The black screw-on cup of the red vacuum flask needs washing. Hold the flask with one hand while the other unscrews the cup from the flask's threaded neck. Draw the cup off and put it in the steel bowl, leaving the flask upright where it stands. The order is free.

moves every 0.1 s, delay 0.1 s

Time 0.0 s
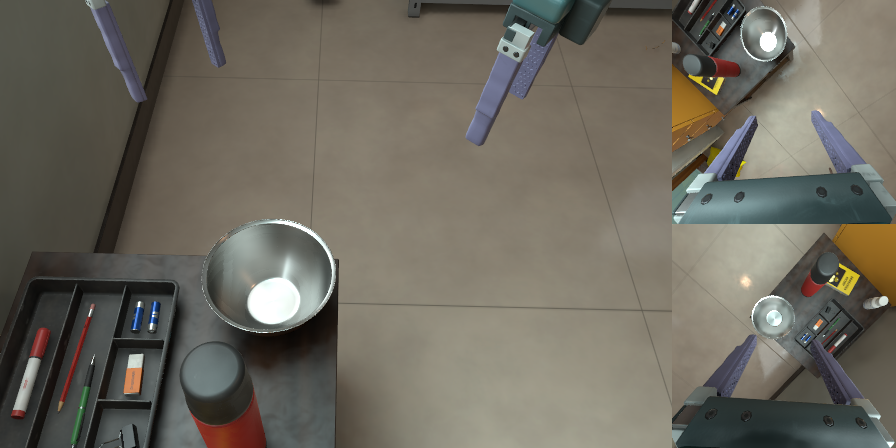C553 R462608376516596479419501441080e466550443 L541604359487599498560509579080e594557389

hold
R501501494498502500500 L499503495498501501500
R502502486495504500500 L497509488495503503500
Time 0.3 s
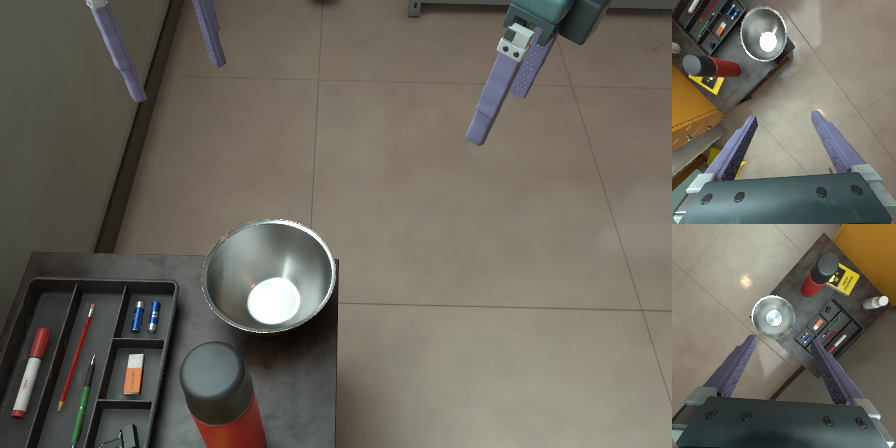C553 R462608375516596477418500443080e466550442 L541605358486599497561511578080e594557389

R504504477491507501500 L496515479491505505500
R506505470488510501500 L494519474488507507500
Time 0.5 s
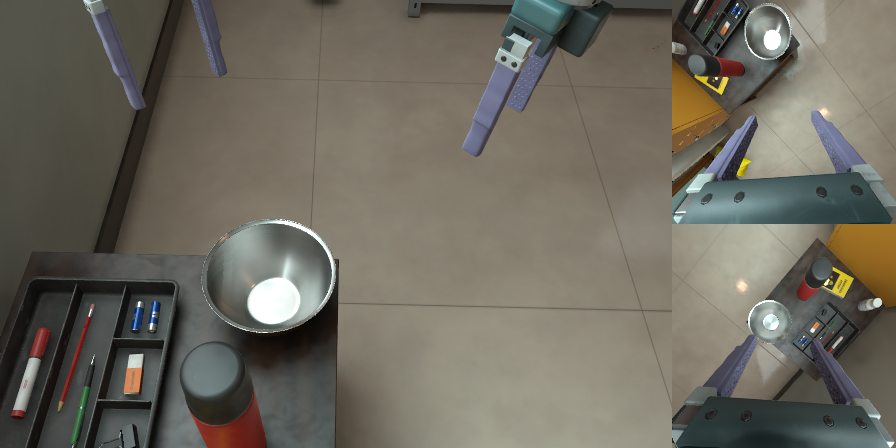C553 R463609369514594469415495448080e469552441 L539608353482598490564519575080e596557389

R507506466486512500500 L493521471486509508500
R506506466485512500500 L492521470485509508500
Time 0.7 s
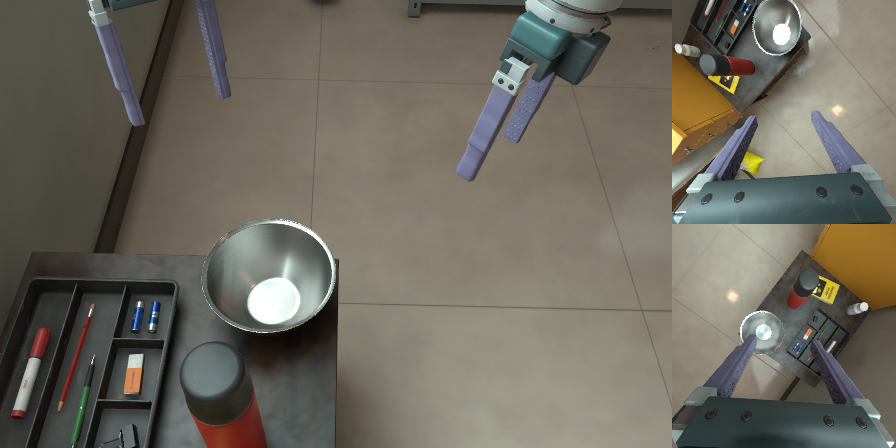C553 R464610364511592461412492454080e474554440 L538612348477596484566527570080e597557389

R506505467485512499500 L492521470485509507500
R506504469485512498500 L492519471485510506500
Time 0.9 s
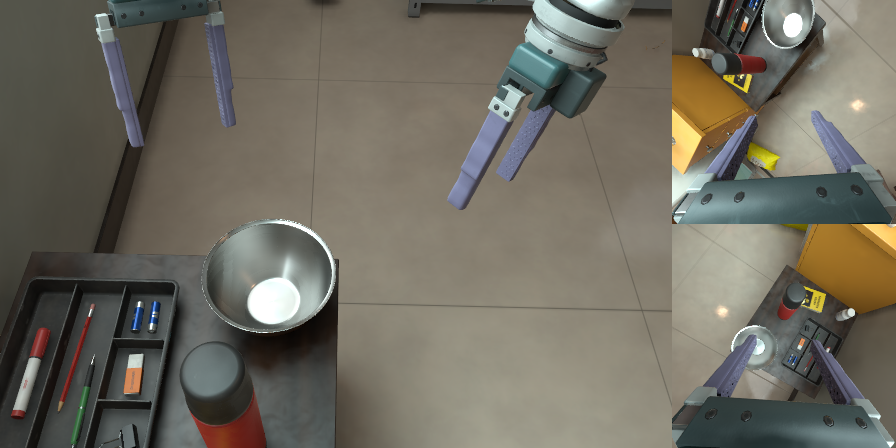C553 R466611356508587451408488463080e479556438 L536616342471593476569538562080e598557390

R506504472484512498500 L492518472484511505500
R506504474484511498500 L492517473484511504500
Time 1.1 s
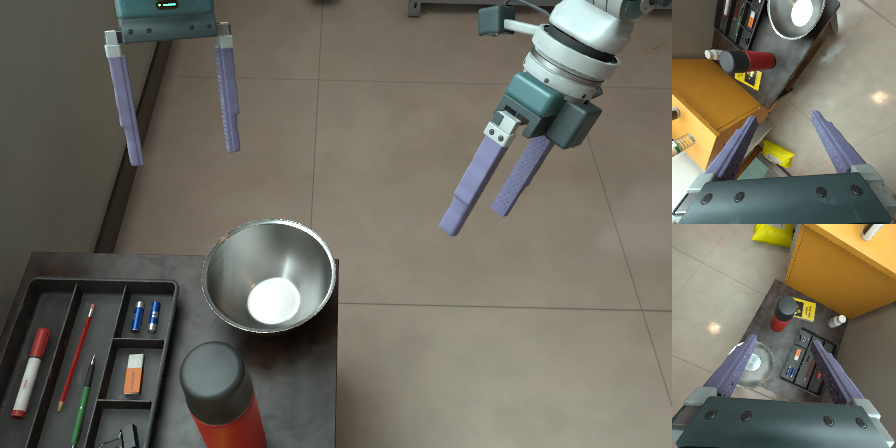C553 R467612350505580440405486473080e485558437 L535620336465588468572547551080e598556389

R505504476484511497500 L492516475485512503500
R505503477484511496500 L491515476486513501500
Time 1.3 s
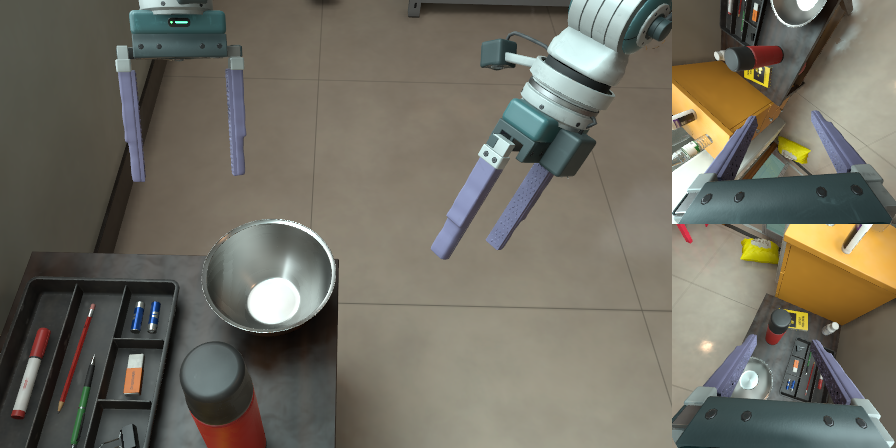C553 R468613345501573431403485483080e489558436 L533624330460584462575553539080e596556388

R506502479484510496500e507501498 L492513480487514499500
R506502482484509495500e500500499 L492511484489515497500
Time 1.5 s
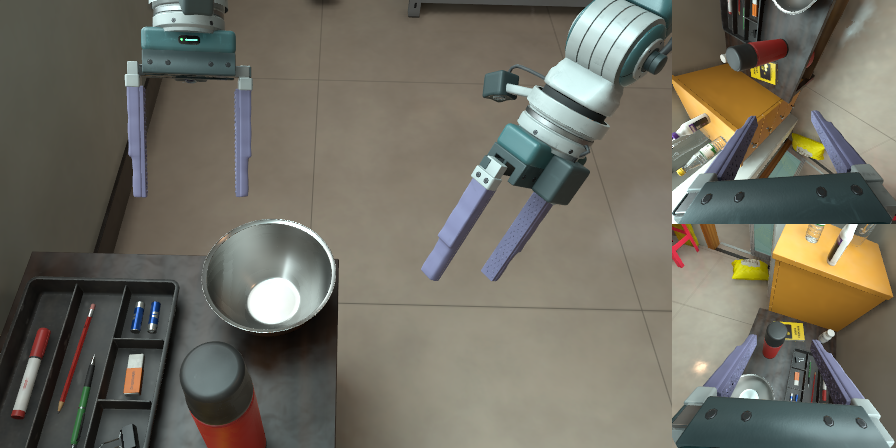C553 R470614339497562421401487494080e491559435 L531628325456579458580556523080e593555385

R505502484484509495500e492500499 L493509488492516495500
R504501485483509495500e481500498 L494506491495517493500
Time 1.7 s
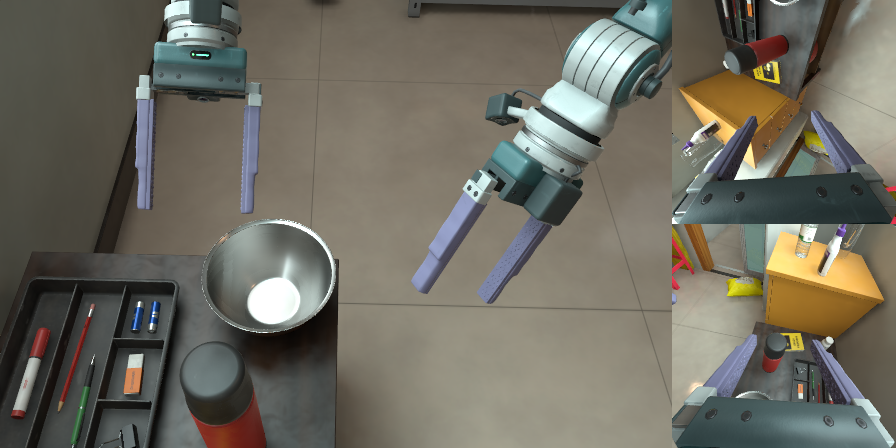C553 R471614335494552415400491502080e490559434 L529629323454579460584553510080e590553381

R504501489485508495500 L495503495498516492500
R502502493488507495500 L495501499500516491500
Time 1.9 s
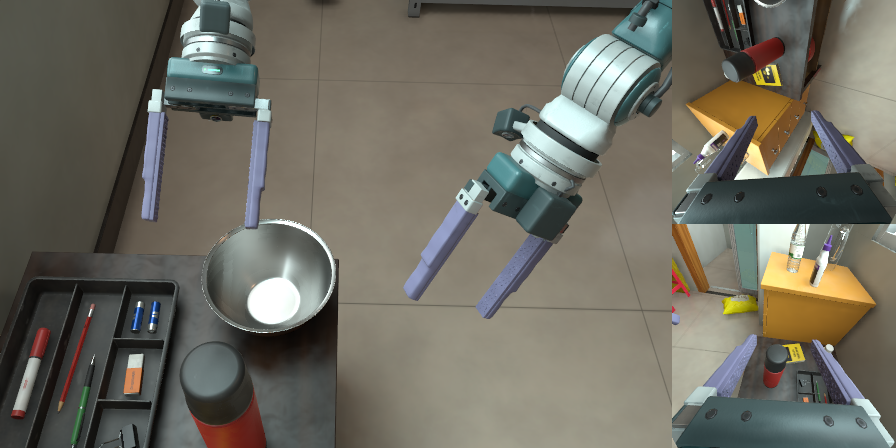C553 R472615333490543410400495508080e484559434 L528630322455582464588548499080e588550377

R501501496491505496500 L495499503502516491500
R500500497493503497500 L495496505503517491500
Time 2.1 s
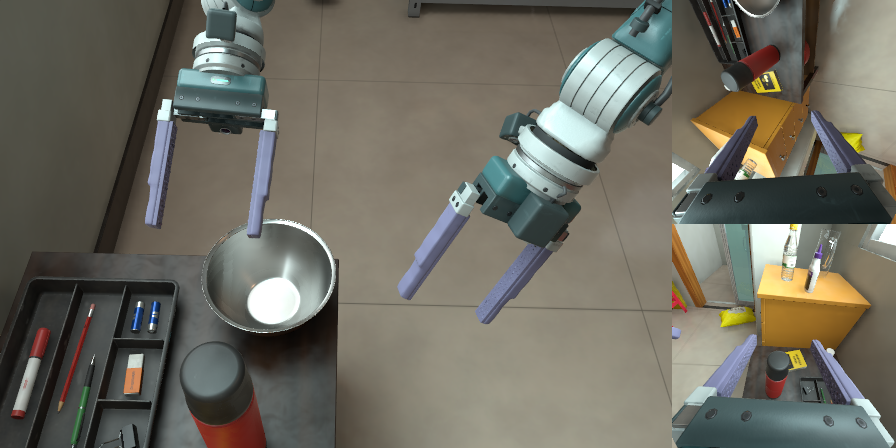C553 R472615333488537408401498512080e477558432 L527630322456585471590542489080e585548374

R501499498495502498500 L497495507503515492500
L498495508504513493500
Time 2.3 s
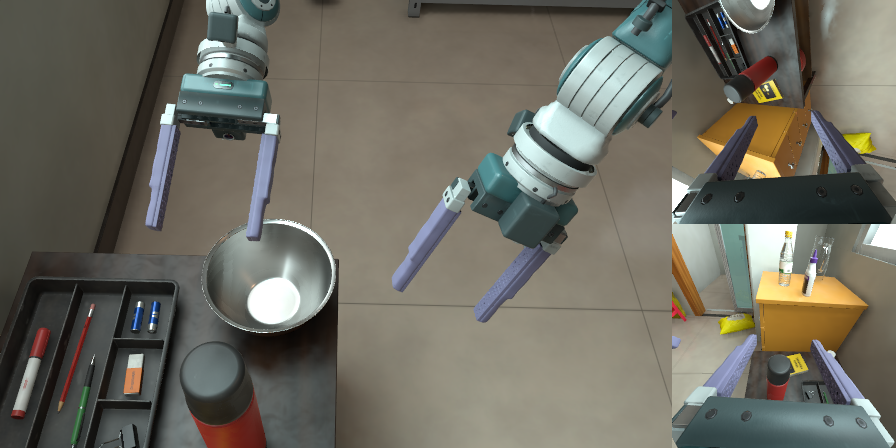C553 R472615332488535407401500513080e475558430 L527628324459588477591537480080e584546372

L499495508504510495500
L499496506503507496500
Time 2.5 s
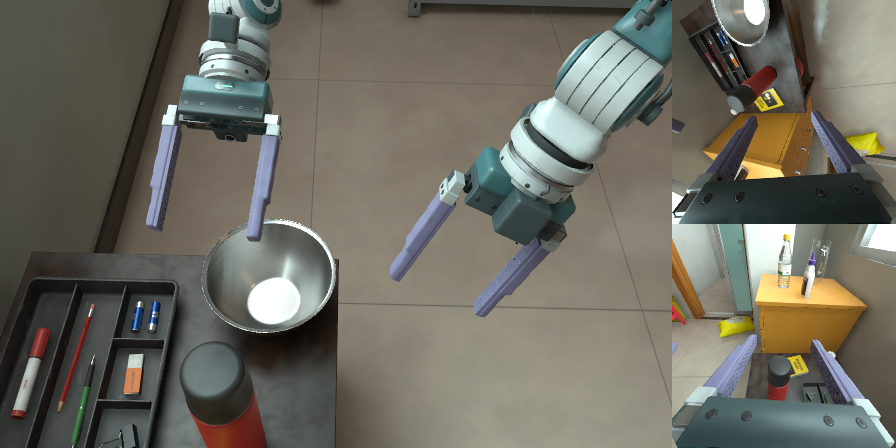C553 R472615332488535407401500513080e475558430 L526628325460590481590535475080e583545371

L499497504501504498500
L499499502500502499500
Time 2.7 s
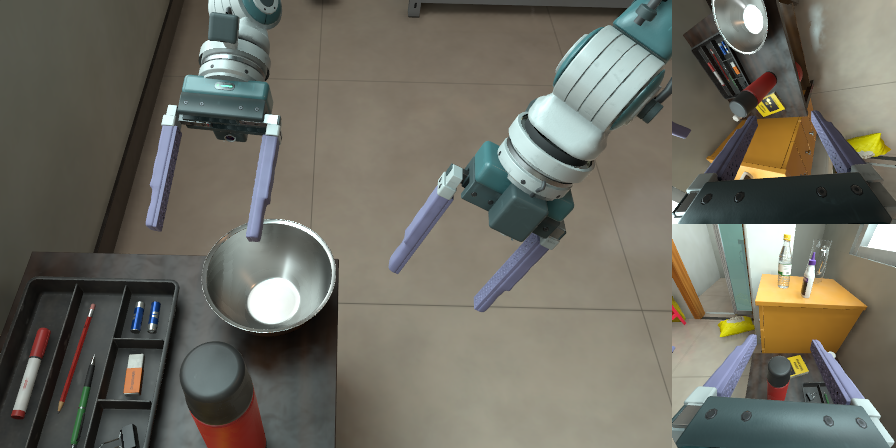C553 R472615332488535407401500513080e475558430 L526627326461591484590534473080e583544370

hold
hold
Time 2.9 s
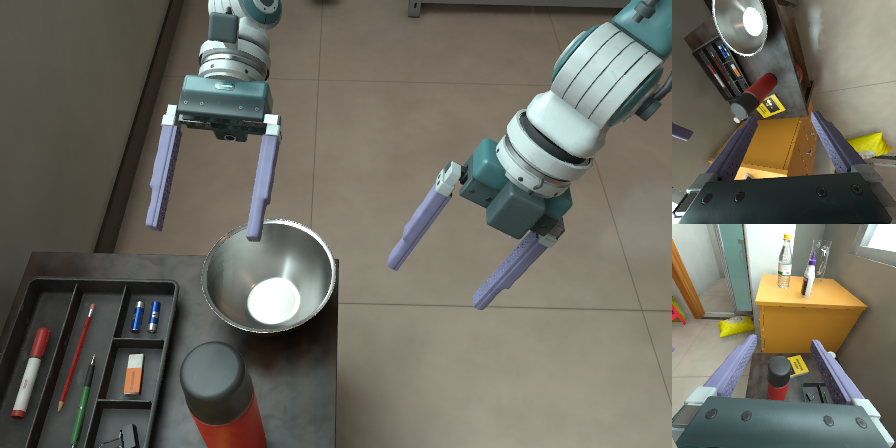C553 R472615332488535407401500513080e475558430 L526627326461591484590533472080e582544370

hold
R500501500
R500503500e500503499 Le503500497
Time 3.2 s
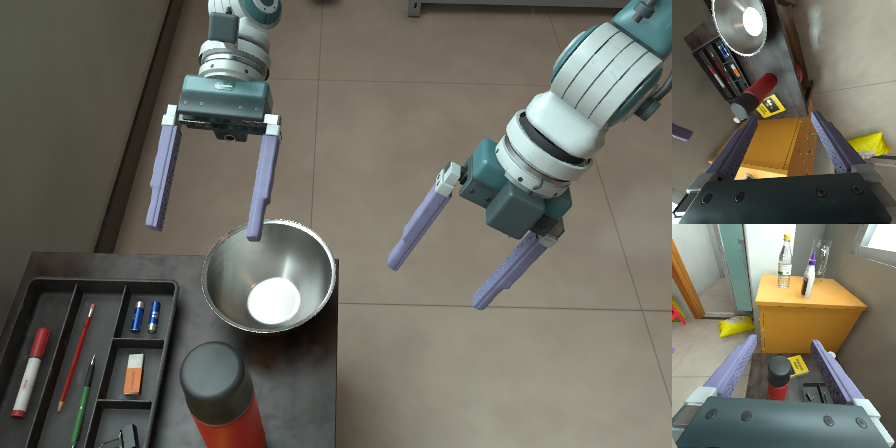C553 R472615332488535407401500513080e475558430 L526627326461591484590533472080e582544370

R500505500e500505500
R500506500e500507500 Le507504497
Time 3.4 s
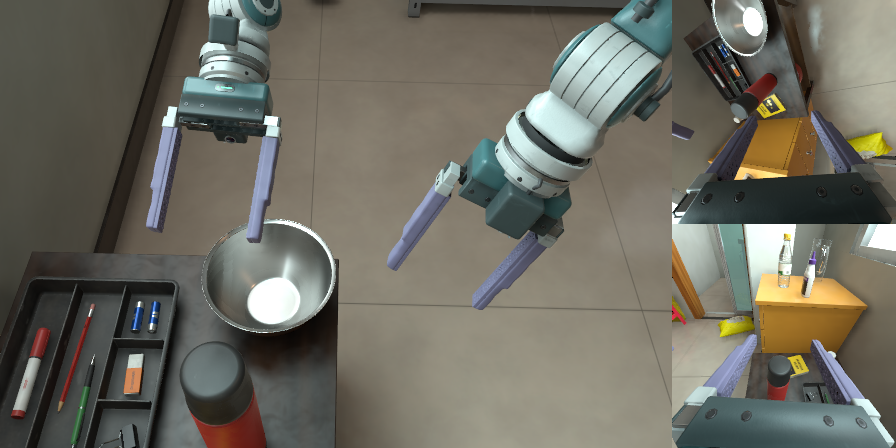C553 R472616332488535407401500513080e475559430 L526627326461591483590533472080e584544369

R500507500e500508500 L500499500e507506497
R500509500e500510500 Le508507497
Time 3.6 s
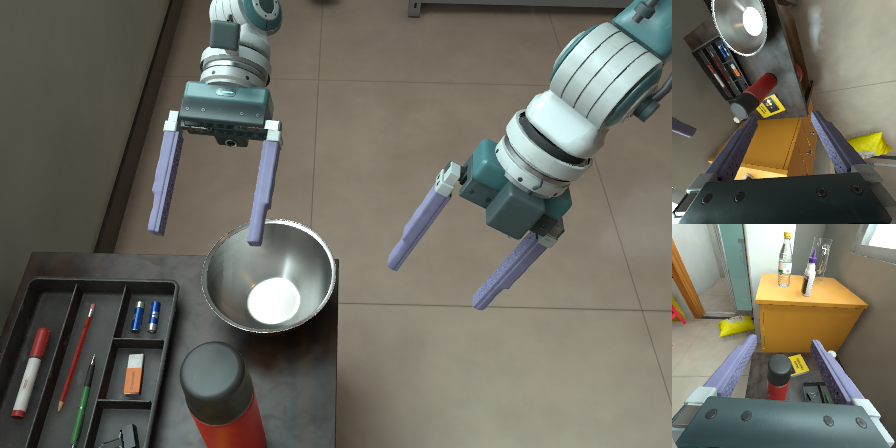C553 R472618332488535407401500513080e475561430 L526627326461591483590533472080e585545369

R500511500e500512500 Le509508497
R499513500e500513500 Le509509496
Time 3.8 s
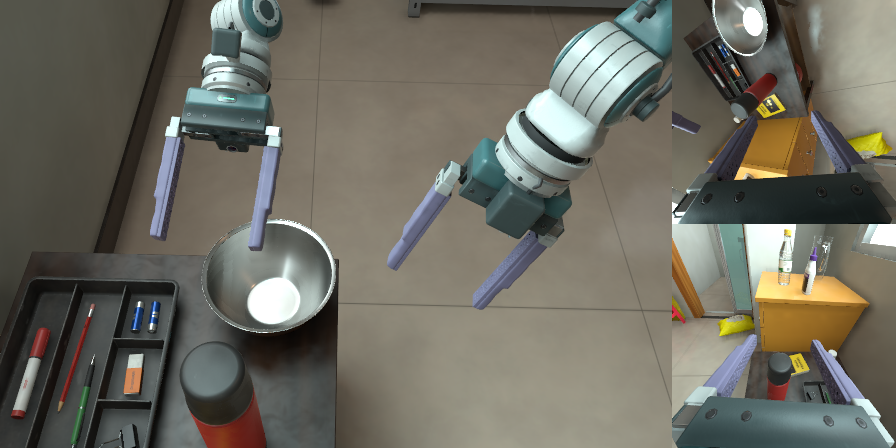C553 R472620332488535407401500513080e475563430 L526627326461591483590533472080e587547368

R500514500e500515500 Le509510496
R500515500e500516500 Le510511496
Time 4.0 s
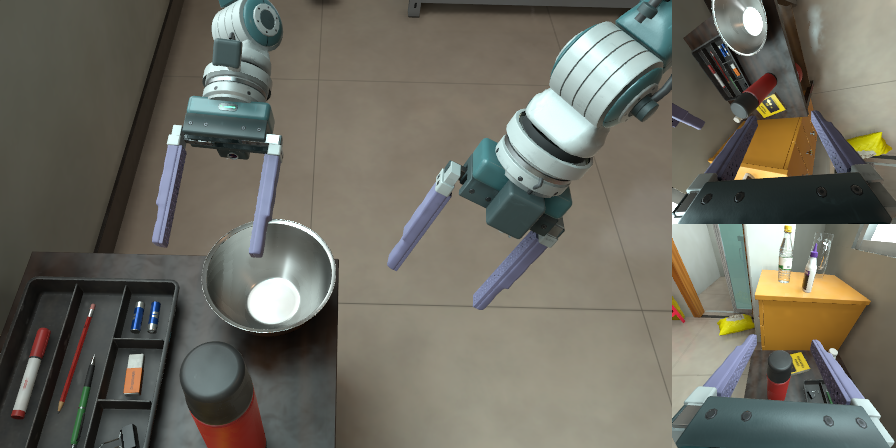C553 R472623332488535407401500513080e475566430 L526627326461591484590533472080e589549367

R500517500e501517500 Le509512496
R500518500e501519500 Le509513496
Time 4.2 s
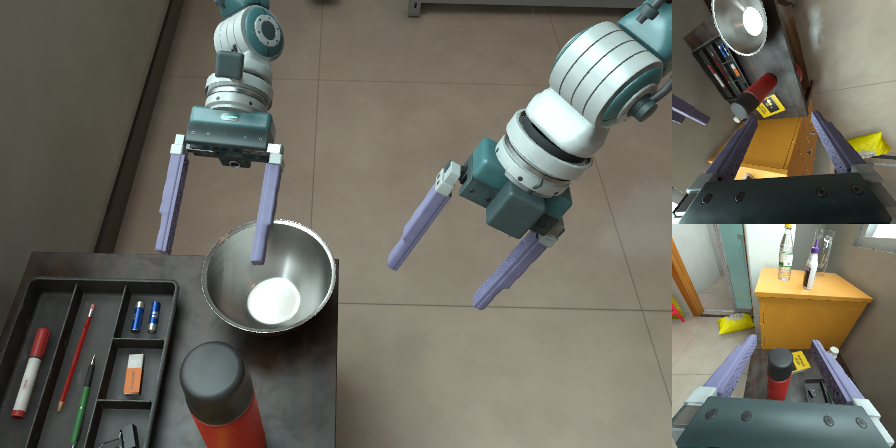C553 R472627332488535407401500513080e475570430 L526627326461591483590533472080e591552366

R500519500e500520500 L500499500e509513495
R500520500e500521500 Le509513495
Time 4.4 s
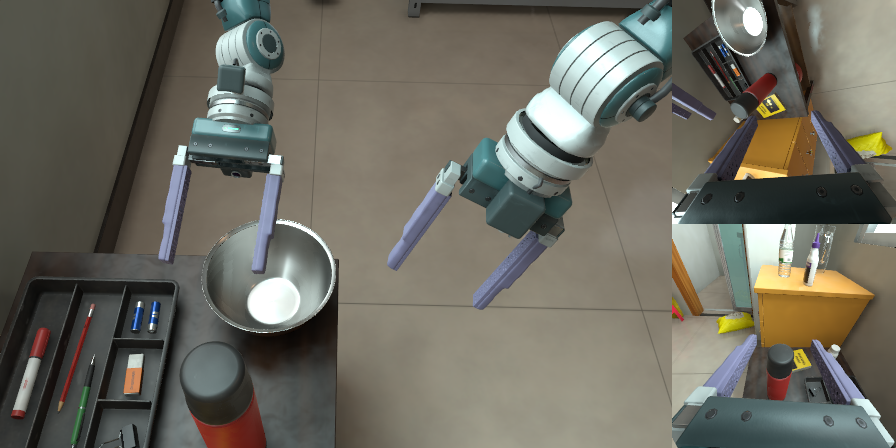C553 R472632332488535407401500513080e475574430 L526627326461591483590533472080e593555365

R500521500e500521500 Le507513495
R500522500e500521499 Le506514495
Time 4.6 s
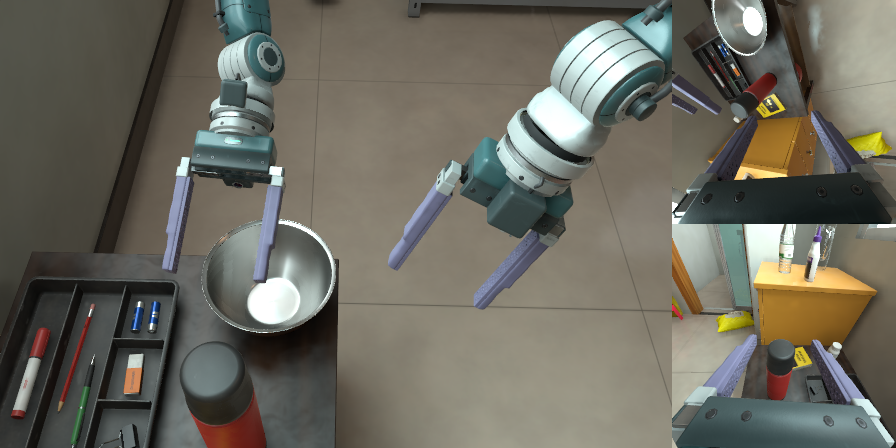C553 R472635332488535407401500513080e475579430 L526627326461591483590533472080e595558364

R500522500e499521499 Le506513496
R500522500e499521498 Le505513495
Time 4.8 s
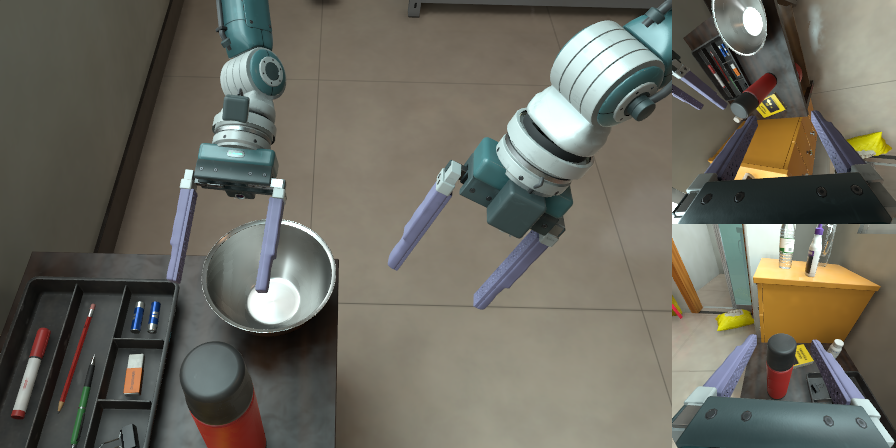C553 R472640332488535407401500513080e475583430 L526627326461591483590533472080e596561363

R500523500e500521498 Le505513495
R500523500e500521498 Le504513496
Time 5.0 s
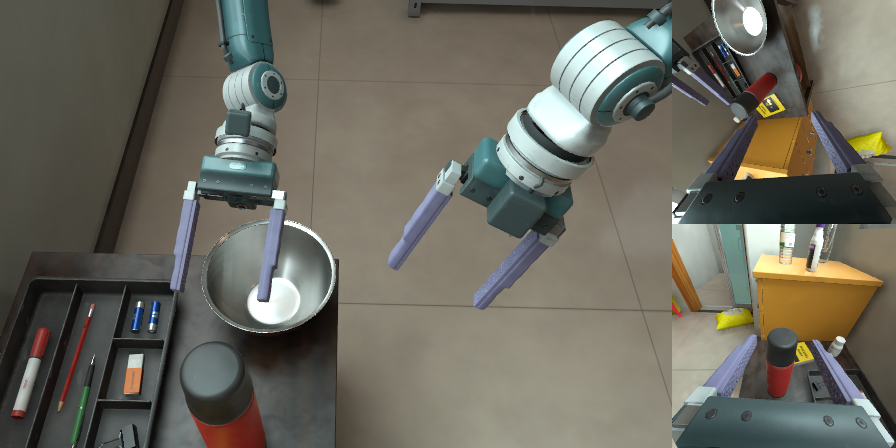C553 R472645332488535407401500513080e475588429 L526627326461591483590533472080e597563362

R500523500e499521497 Le504512496
R500522500e499521499 Le503512496
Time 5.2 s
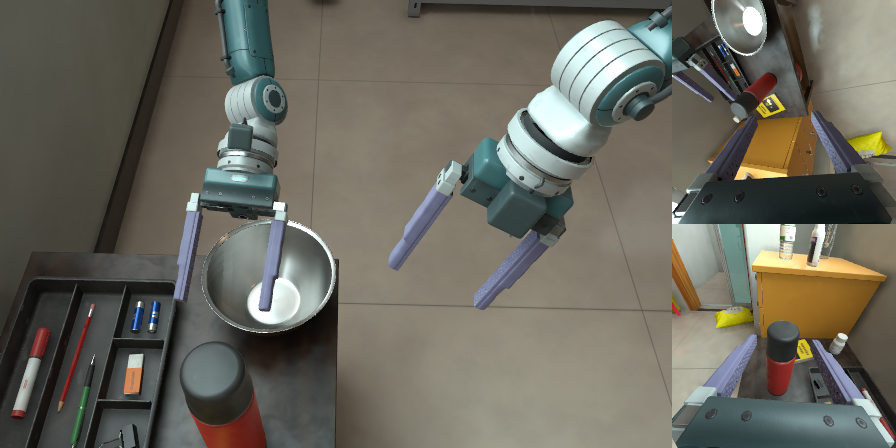C553 R472650332488535407401500513080e475592429 L526627326461591483590533472080e598566362

R500521500e500521500 Le503512495
R500520500e501521501 Le502512496
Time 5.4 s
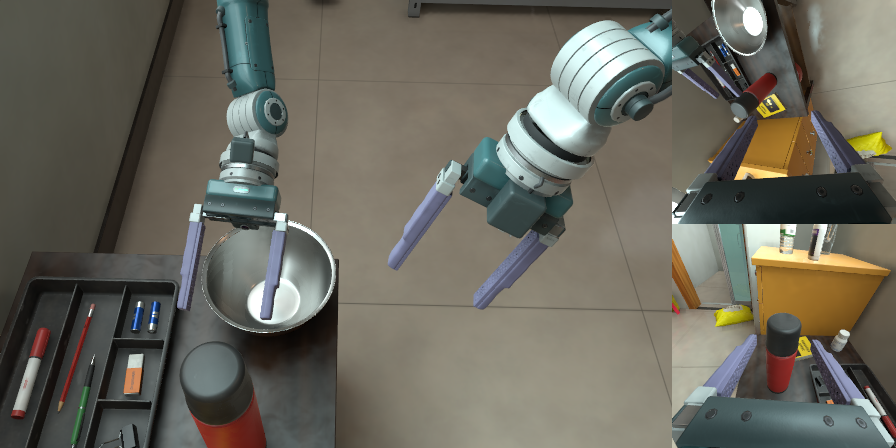C553 R472655332488535407401500513080e475596429 L526626326461591483590533472080e599569361

R500521500e500521500 Le502512496
R500521500e500521500 L500501500e502512496
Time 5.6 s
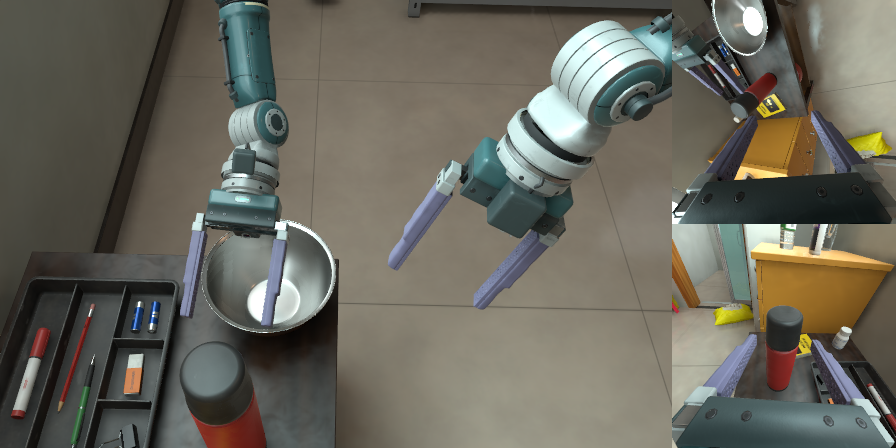C553 R472660332488535407401500513080e475601429 L526627326461591483590533472080e600571360

R500521500e500521500 Le501512496
R500520500e501521501 Le501512496
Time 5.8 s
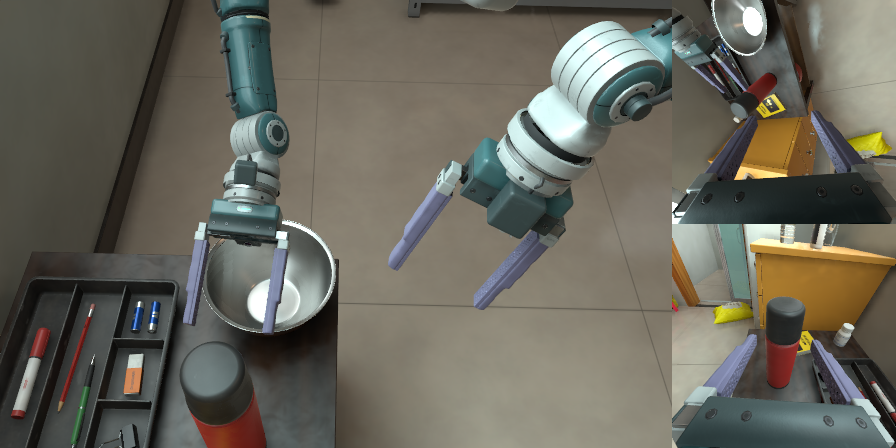C553 R472664332488535407401500513080e475605429 L526627326461591483590533472080e600574359

R500520500e501521501 Le501512496
R500519500e501521502 Le500511496
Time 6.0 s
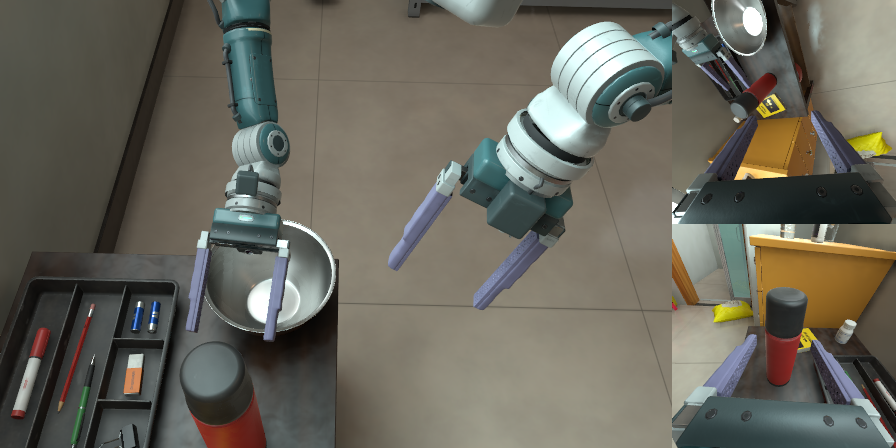C553 R472669332488535407401500513080e475610429 L526627326461591483590533472080e600576358

R500517500e501520503 Le500511496
R500516500e502520504 Le500511496
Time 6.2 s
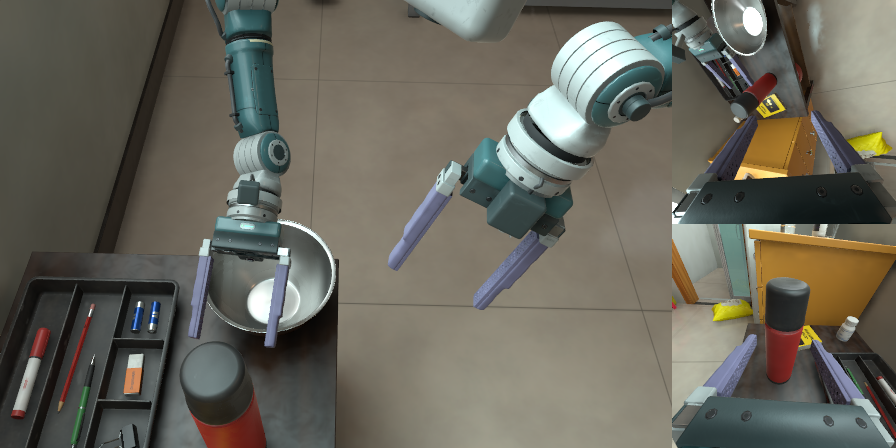C553 R472672332488535407401500513080e475614429 L526627326461591483590533472080e600579357

R500515500e501517502 Le500509497
R500514500e500514501 Le500507497
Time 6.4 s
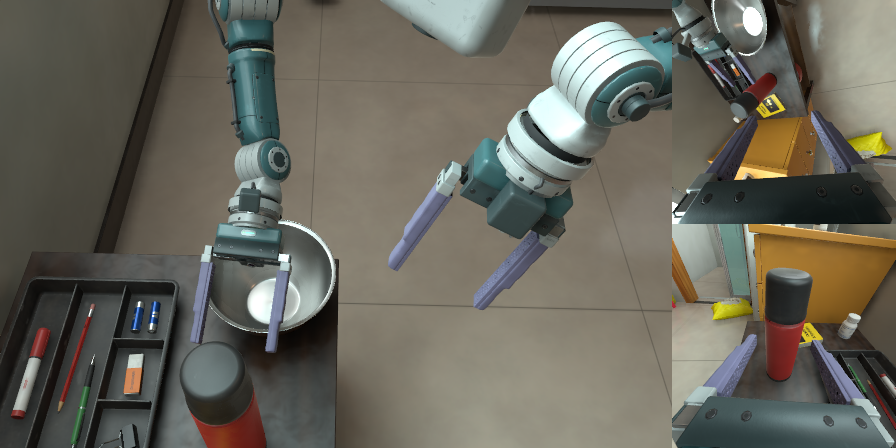C553 R472675332488535407401500513080e475618430 L526627326461591483590534472080e600581357

R500512500e500512500 L500501500e499506498
R500510500e500510500 Le499506498
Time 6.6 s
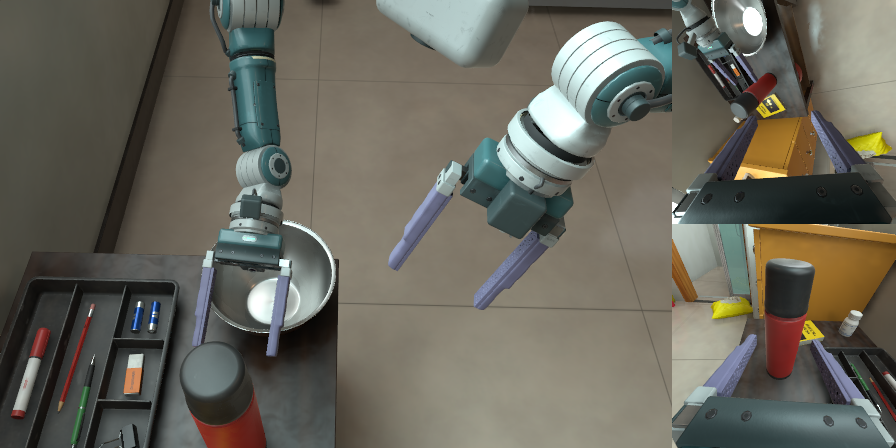C553 R472678332488535407401500513080e475621430 L526627326461591484590533472080e600582356

R500508500e500508500 Le499505499
R500507500e500507500
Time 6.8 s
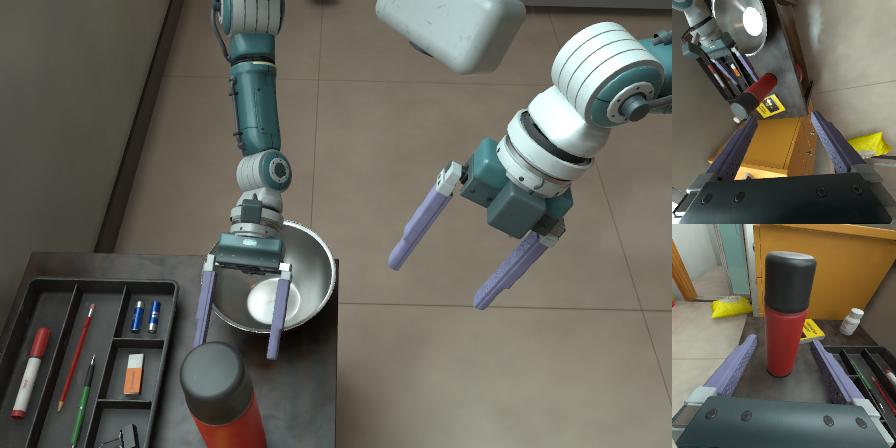C553 R472679332488535407401500513080e475623430 L526627326461591484590534472080e600583356

R500506500e500505500
R500504500e500503499
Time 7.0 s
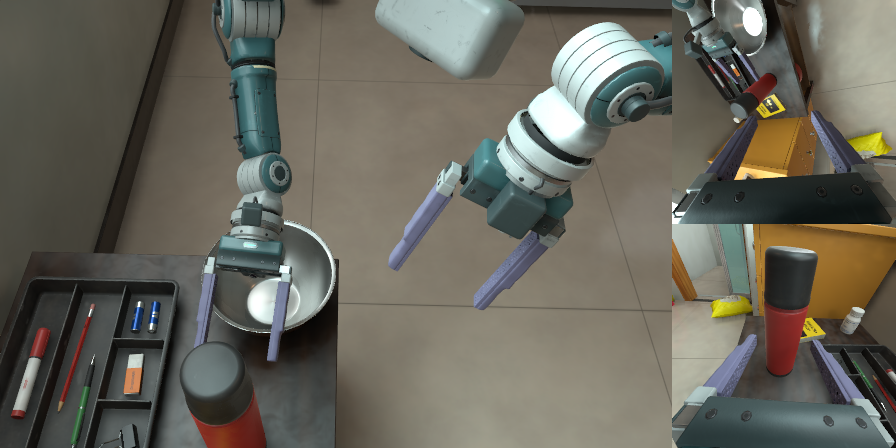C553 R472681332488535407401500513080e475624430 L526627326461591484590533472080e600584356

Re500501499
hold
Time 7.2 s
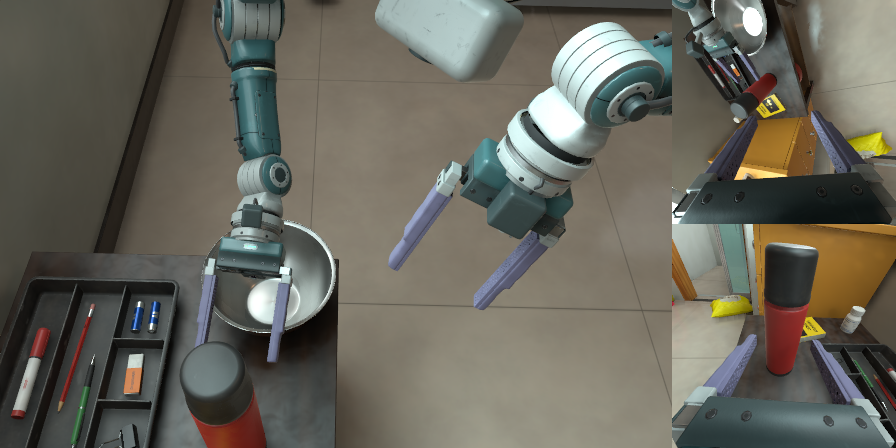C553 R472681332488535407401500513080e475624430 L526627326461591484590533472080e600584356

hold
R499499491499499500500
R497498482497498500500
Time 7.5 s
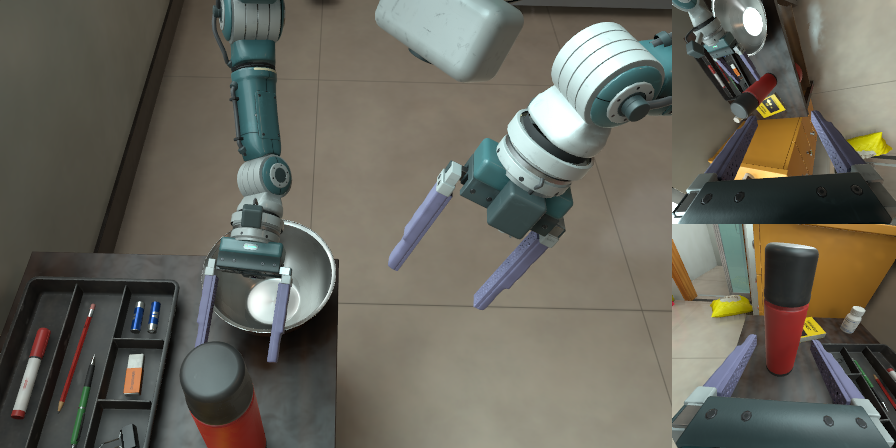C553 R472681332488535407401500513080e475624429 L526627326461591484590534472080e600584356

R496501475498498501500
R497506472499498500500
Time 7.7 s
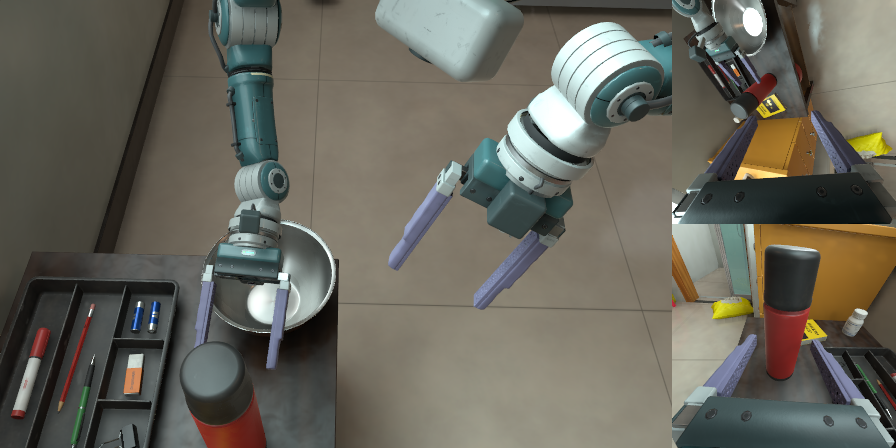C553 R471681326490532406401500511080e473625424 L526627326461591484590534472080e600584356

R499508473
R498508476
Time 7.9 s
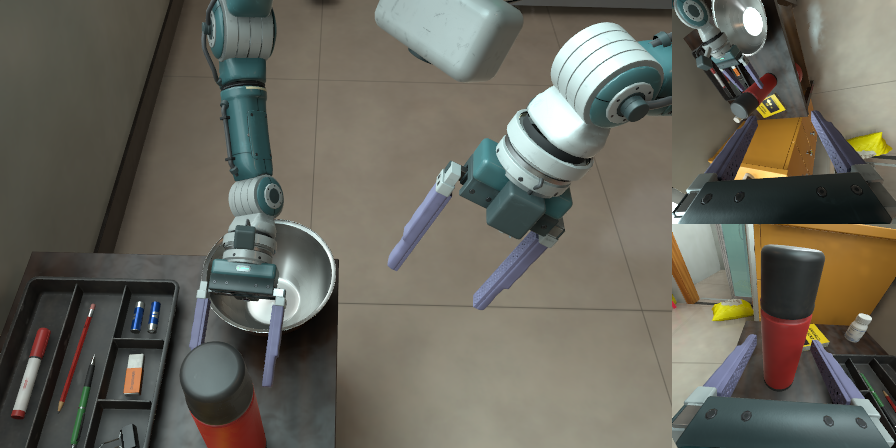C553 R471682321491532406400500510080e472625416 L526627326461591484590533472080e600584356

R498507480
R498506484
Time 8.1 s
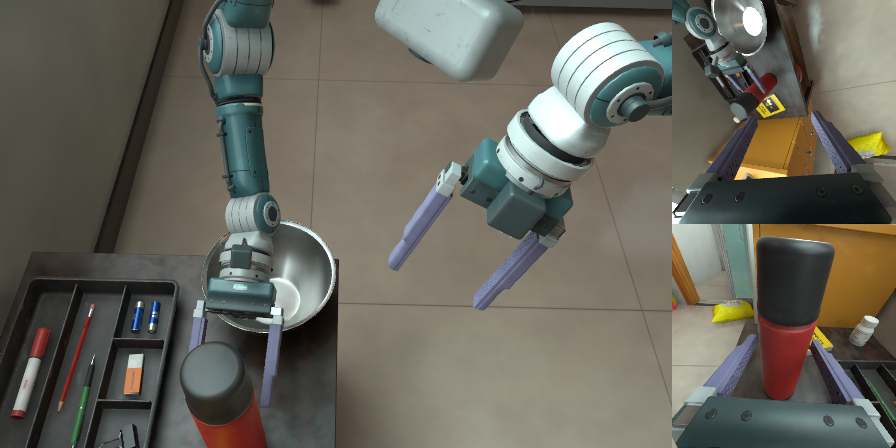C553 R470684316491531406400500510080e472625410 L526627326461591483590533472080e600584356

R499505488
R499504491
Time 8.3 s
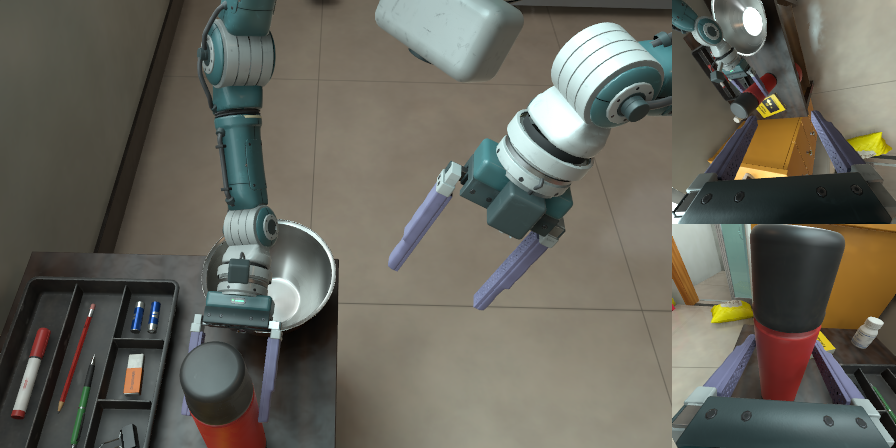C553 R470685313491532406400500510080e473625406 L526627326461591483590533472080e600584356

R500502495
hold
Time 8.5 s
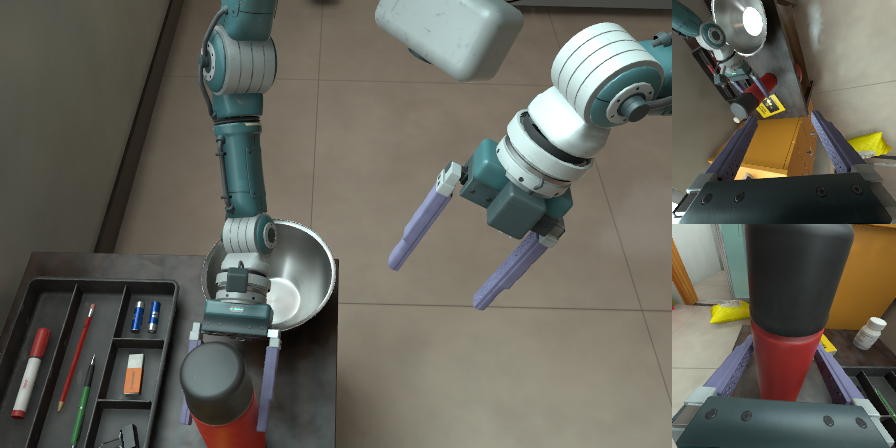C553 R469685311491532406400500510080e473624404 L526627326461591484590533472080e600584356

hold
R500500500500500500480
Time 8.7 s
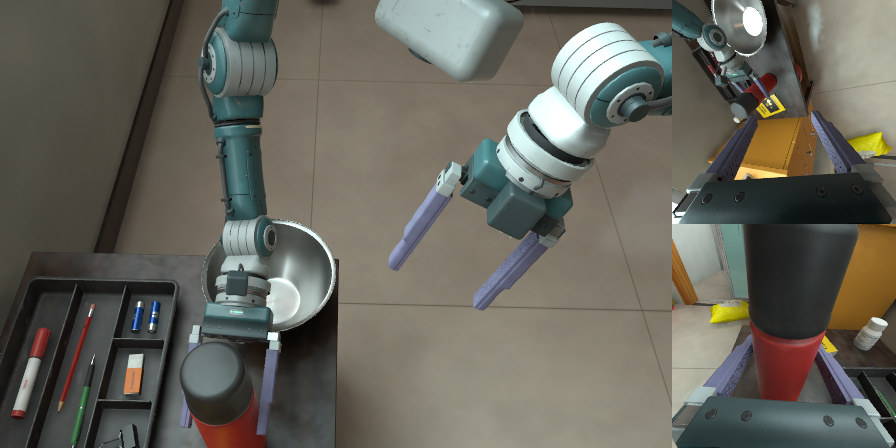C553 R470685311491532406400500510080e473624404 L526627326461591484590534472080e600584356

R500500500
hold
hold
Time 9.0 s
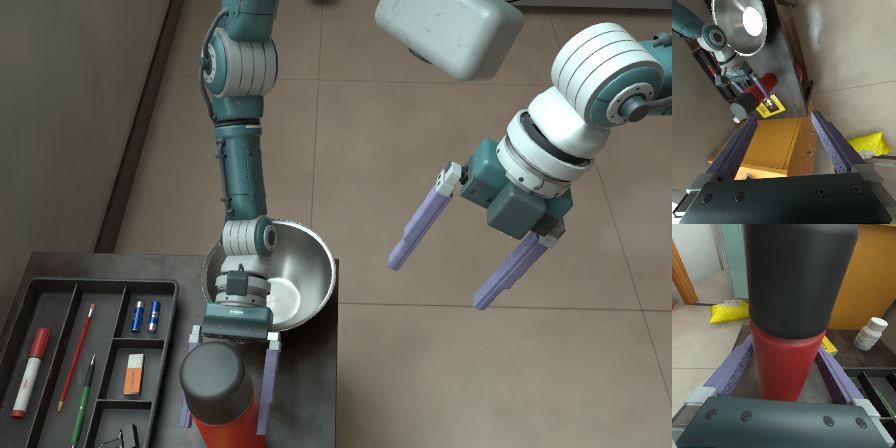C553 R470685311491532406400500510076e473624404 L526627326461591484590534472080e600584356

hold
hold
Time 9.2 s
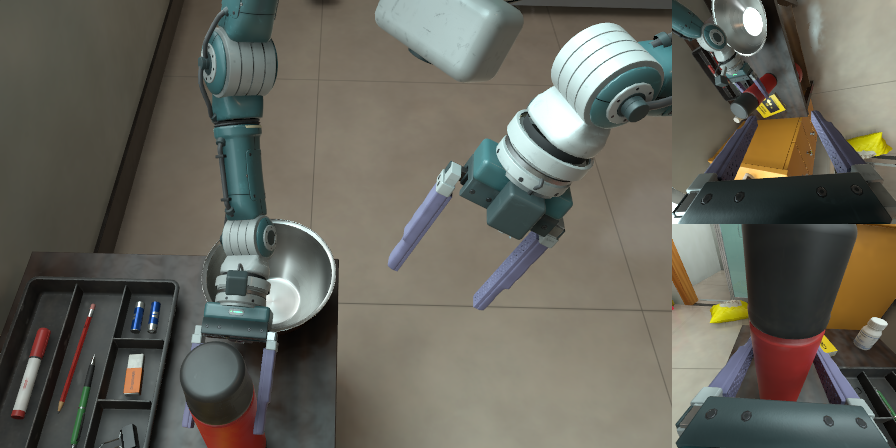C553 R469685311491532406401500510073e473624404 L526627326461591484590534472080e600584356

hold
R501494500
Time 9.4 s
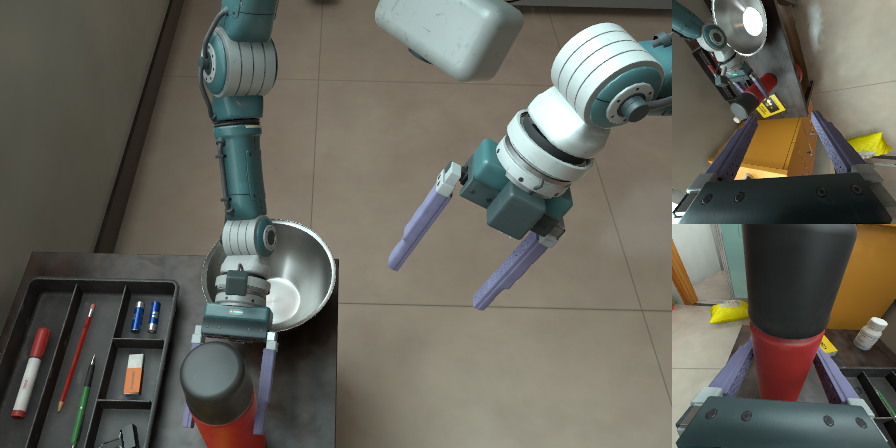C553 R469685311491532406401500510073e473624404 L526627326461591484590534472080e600584356

R501486500
R500477499
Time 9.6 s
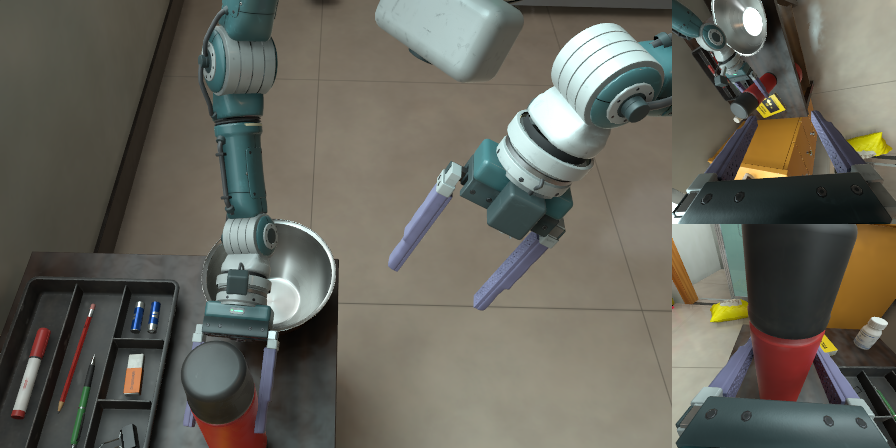C553 R470684311491533406400500510073e473625407 L526627326461591484590533472080e600584356

R498471498
R498473498
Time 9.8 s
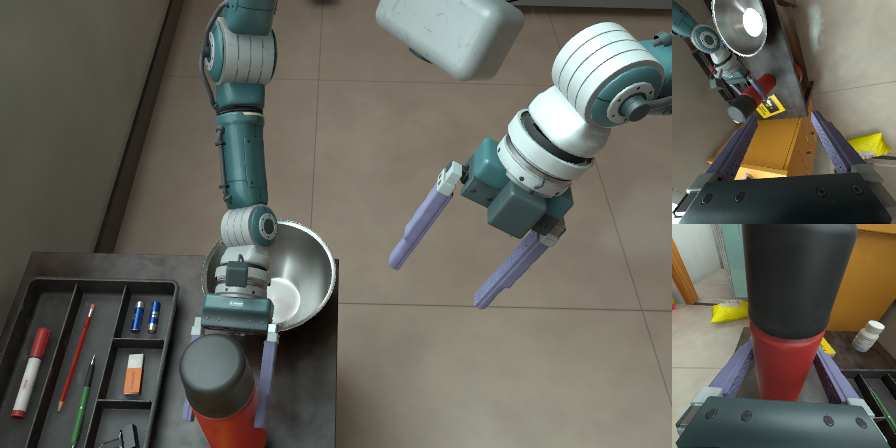C553 R470678311491533406400500510073e474626412 L526627326461591484590534472080e600584356

R499479499
R500487499
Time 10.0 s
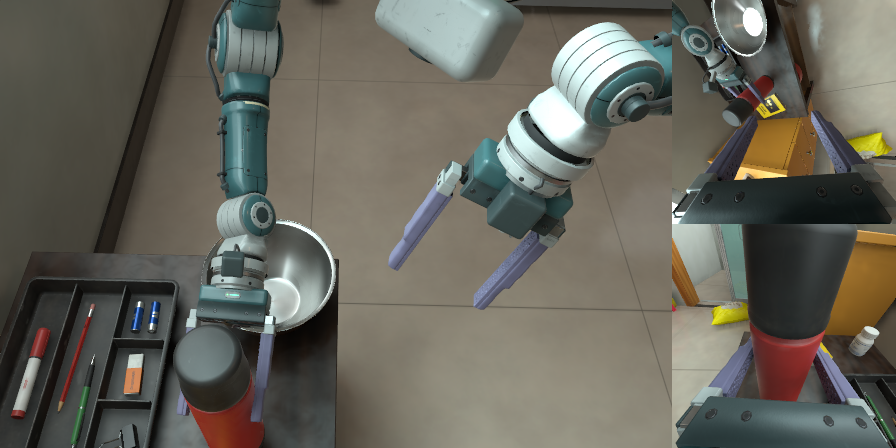C553 R470674311491533406400500510073e477626415 L526627326461591484590534472080e600584356

hold
hold
